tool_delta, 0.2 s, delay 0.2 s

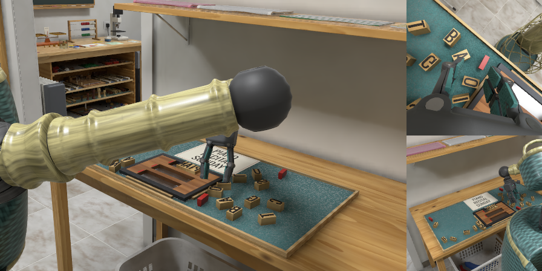R 56 517 1123, -12 90 -41, -96 0 28, 52. Camera 601, 1 34 94, 100 -4 0

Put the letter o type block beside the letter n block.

R488500522499500501500
